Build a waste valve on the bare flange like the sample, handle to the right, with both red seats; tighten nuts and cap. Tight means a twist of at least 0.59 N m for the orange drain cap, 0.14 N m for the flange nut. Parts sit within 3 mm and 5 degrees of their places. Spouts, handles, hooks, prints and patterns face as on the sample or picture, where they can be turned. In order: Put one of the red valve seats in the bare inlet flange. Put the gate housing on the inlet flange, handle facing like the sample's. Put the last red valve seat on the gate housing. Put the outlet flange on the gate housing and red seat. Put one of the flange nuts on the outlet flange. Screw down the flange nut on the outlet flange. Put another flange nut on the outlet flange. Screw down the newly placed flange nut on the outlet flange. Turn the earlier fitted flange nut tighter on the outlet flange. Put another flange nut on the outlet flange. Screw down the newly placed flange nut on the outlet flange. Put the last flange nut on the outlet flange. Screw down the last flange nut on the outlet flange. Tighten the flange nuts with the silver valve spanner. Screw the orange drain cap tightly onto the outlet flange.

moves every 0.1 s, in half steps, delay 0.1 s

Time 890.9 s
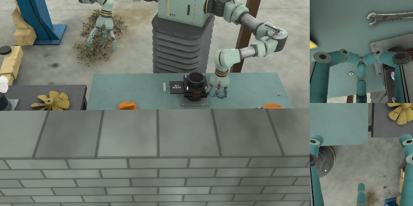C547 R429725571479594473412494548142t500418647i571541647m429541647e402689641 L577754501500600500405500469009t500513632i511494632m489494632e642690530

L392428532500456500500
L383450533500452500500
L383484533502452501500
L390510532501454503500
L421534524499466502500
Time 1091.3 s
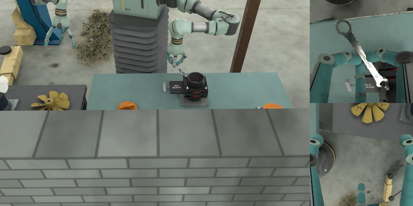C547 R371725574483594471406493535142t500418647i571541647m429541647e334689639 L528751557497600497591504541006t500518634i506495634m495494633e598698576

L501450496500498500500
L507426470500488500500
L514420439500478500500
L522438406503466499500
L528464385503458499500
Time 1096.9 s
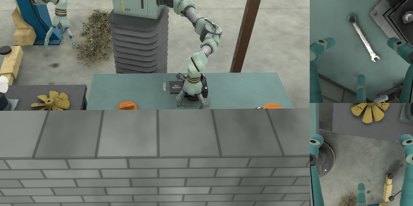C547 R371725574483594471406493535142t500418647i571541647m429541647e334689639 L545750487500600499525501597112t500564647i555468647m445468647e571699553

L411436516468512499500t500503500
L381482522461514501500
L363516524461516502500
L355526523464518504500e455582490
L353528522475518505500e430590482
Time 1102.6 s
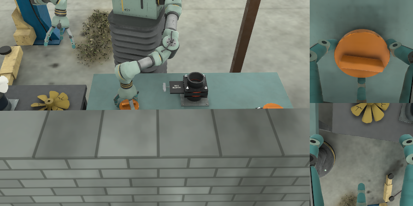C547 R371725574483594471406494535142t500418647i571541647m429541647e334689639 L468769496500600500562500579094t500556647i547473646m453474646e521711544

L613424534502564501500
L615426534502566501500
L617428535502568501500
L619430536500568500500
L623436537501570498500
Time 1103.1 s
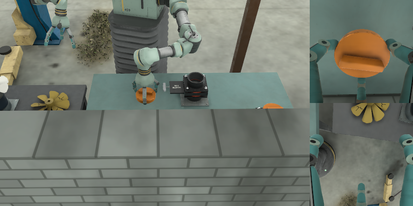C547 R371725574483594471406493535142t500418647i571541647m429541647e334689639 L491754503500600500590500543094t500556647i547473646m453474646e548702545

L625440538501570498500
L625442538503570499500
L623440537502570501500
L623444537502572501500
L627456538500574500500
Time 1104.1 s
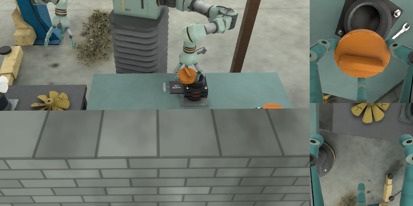C547 R371725574483594471406493535142t500418647i571541647m429541647e334689639 L544735519500600500582500443094t500556647i547473646m453474646e593685569

L546504515501528498500
hold
hold
hold
hold
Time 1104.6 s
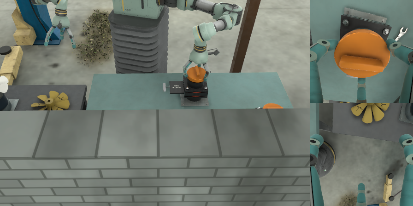C547 R372725574483594471406493535142t500418647i571541647m429541647e334689639 L554737522500600500568500427094t500556647i547473646m453474646e599685576

hold
hold
hold
L497496503
hold
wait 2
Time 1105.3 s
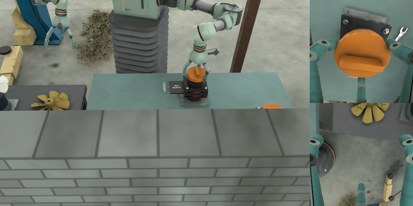C547 R372725574483594471406493535142t500418647i571541647m429541647e334689639 L554736522501600500568500427094t500556647i547473646m453474646e599685576

hold
L499500502
L499504502499498502500
L499508502499496502500
L499510502500494500500
L499512502498494499500
L499512502
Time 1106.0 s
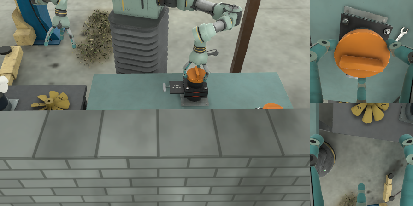C547 R372725574483594471406493535142t500418647i571541647m429541647e334689639 L554738522500600500569500428094t500556647i547473646m453474646e599686576

L499510502
L501510503
L501512503
L499512502
L499512504
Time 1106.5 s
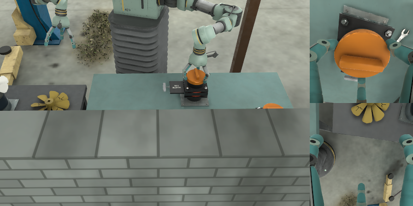C547 R372725574483594471406493535142t500418647i571541647m429541647e334689639 L554741522500600500571500429094t500556647i547473646m453474646e599687576

hold
hold
L499498502
hold
hold
L499498502500522500500
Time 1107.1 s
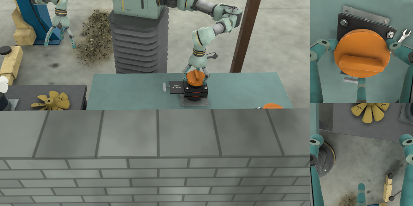C547 R372725574483594471406493535142t500418647i571541647m429541647e334689639 L554743522500600500571500429094t500556647i547473646m453474646e599688576

L499500502500548500500
L501500503500580500500
L501500503500602500500
L501500503500614500500
L501500503500618500500
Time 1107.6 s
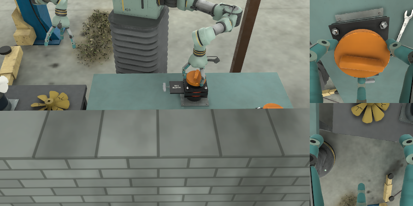C547 R372725574483594471406493535142t500418647i571541647m429541647e334689639 L554743522500600500531500405094t500556647i547473646m453474646e599687576

L501500503500614500500
L501500503500610500500
L501500503500596500500
L501500503500580500500
L501498503500562500500
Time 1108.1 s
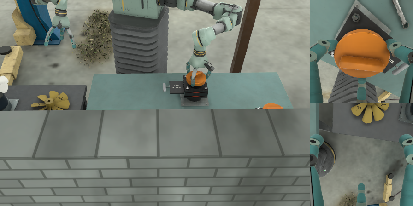C547 R372725574483594471406493535142t500418647i571541647m429541647e334689639 L554743522500600500455500411094t500556647i547473646m453474646e599685576

L501498503500548500500
L499498504500538500500i467522491m537518491
L499498504500530500500
L499498504500528500500
L499498504500526500500i468523491m538516490
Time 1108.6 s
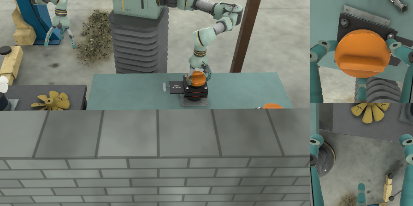C547 R372725574483594471406493535142t500418647i571541647m429541647e334689639 L554743522500600500430500428094t500556647i546472646m452475646e599685577

L499498504500522500500
L499498504500516500500
L499498504500514500500
L498498506500514500500i470525491m540514490
L499496504500500500500
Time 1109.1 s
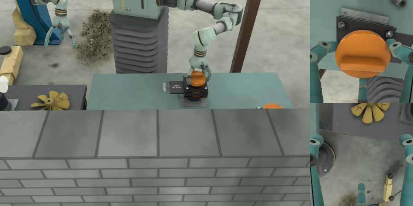C547 R372725574482594471406493535142t500418647i571541647m429541647e334689639 L555743522500600500424500435094t500556647i544471646m450477646e599685577

L499496504i472527492m542512491
hold
hold
hold
L499496502500486500500
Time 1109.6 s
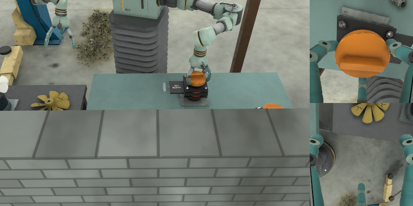C547 R371725574483594471406493535142t500418647i571541647m429541647e334689639 L555743522500600500426500433094t500556647i545472647m451475646e599685577

L499496504500464500500i471527491m541513490
L499496502500434500500
L500496500498408499500i465523490m536517490
L503496497498390499500i460518491m530521492
L505494498500380500500i459516491m528523492
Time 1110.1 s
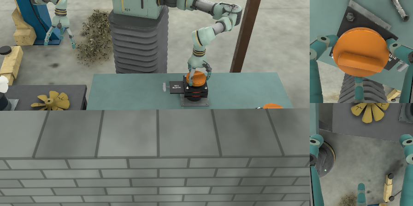C547 R371725574483594471406493535142t500418647i571541647m429541647e334689639 L553743522500600500456500410094t500556647i553478646m459469646e599686576

L505494498500376500500
L503496499500376500500i460519490m531521491
L502496501500380500500
L502496501500388500500
L502496501500404500500
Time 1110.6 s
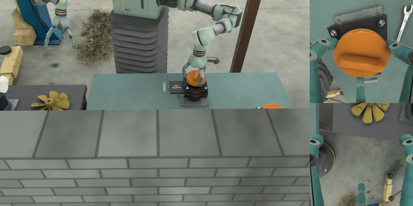C547 R371725574483594471406493534142t500418647i571541647m429541647e334689639 L554743522500600500540500408094t500556647i549474647m455472647e599688576

L502496501500424500500
L502496501500452500500
hold
Li462519490m533521490
hold
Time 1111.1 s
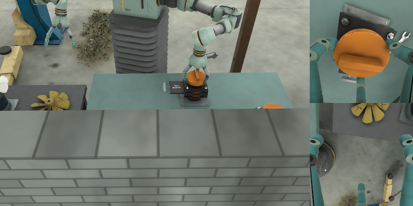C547 R371725574483594471406493535142t500418647i571541647m429541647e334689639 L554743521500600500574500433094t500556647i549474647m455472647e599689576

hold
hold
L501492503
L499488502
L499484502
L499482502
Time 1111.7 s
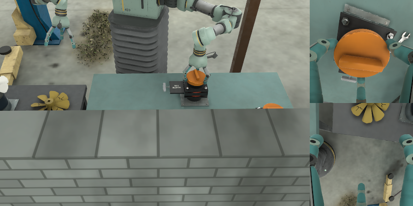C547 R371725574483594471406493535142t500418647i571541647m429541647e334689639 L554742521500600500575500433094t500556647i548474646m454473647e599689576

L499482502
L499480502
L501482503i463519491m534521491
hold
hold
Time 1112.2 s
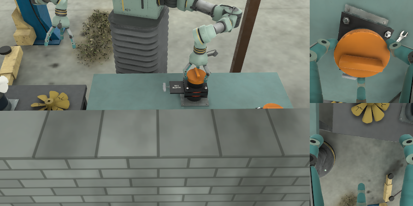C547 R372725574483594471406493535142t500418647i571541647m429541647e334689639 L554739521500600500575500433094t500556647i548474646m454473647e599688576

hold
hold
L499496504500502500500
L499496504498510499500
L498498506498518499500
L499502504500524500500
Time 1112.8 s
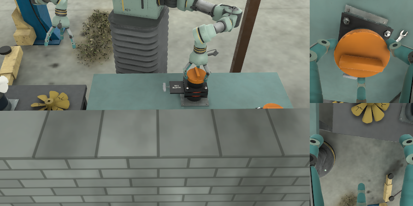C547 R372725574483594471406493535142t500418647i571541647m429541647e334689639 L554738521500600500573500431094t500556647i548473646m454473647e599688576

L499506504500520500500
L499508504
L499510504
L499512504
L499512502m534522490
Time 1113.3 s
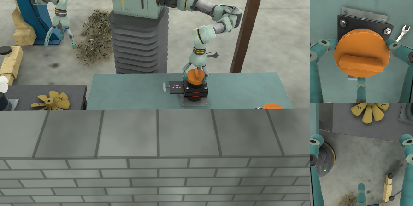C547 R372725574483594471406493535142t500418647i571541647m429541647e334689639 L554740522500600500565500424094t500556647i548473646m454473647e599688576

L499512502
L501508503
hold
hold
L499500502500504500500
L499500502500522500500
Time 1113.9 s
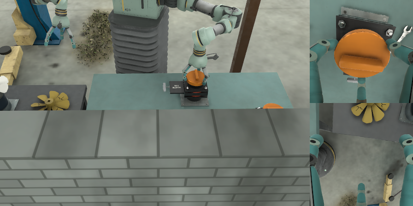C547 R372725574483594471406493535142t500418647i571541647m429541647e334689639 L554743522500600500565500424094t500556647i547473647m453474647e599689576

L499500502500548500500
L499500504500578500500
Re500502496 L500500504500600500500e499486497
L500500504500614500500
L500500504500618500500
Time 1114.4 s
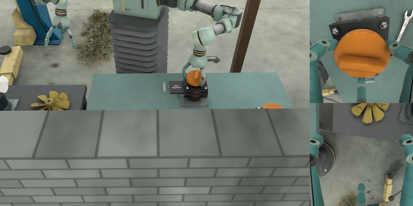C547 R372725574483594471406493535142t500418647i571541647m429541647e334689639 L554743522500600500533500406094t500556647i547473647m453474647e599688576

L500500504500616500500
L501500503500610500500
L501500503500596500500
L501500503498582499500m535520490
L500500504498562499500
